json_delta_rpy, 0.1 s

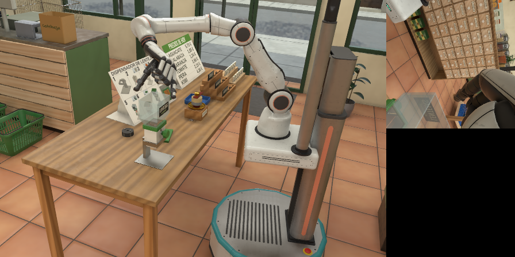R 569 284 325, 14 63 -77, -97 23 0, 99, tips 22 -15 175, 22 149 176, 9 61 106, -14 57 94, -30 56 84. Base. Camera 229 1534 851, 13 -87 -47, -99 -17 4

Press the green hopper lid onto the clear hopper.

{"arm": {"position": {"x": -1.7, "y": -0.3, "z": 0.2}, "rotation": {"roll": 0.2, "pitch": -1.0, "yaw": 2.0}, "grip": 0.67, "thumb": {"thumb_x": -0.1, "thumb_y": 11.1, "thumb_z": 2.0}, "index": {"index_x": 0.5, "index_y": -4.1, "index_z": 2.2}}}
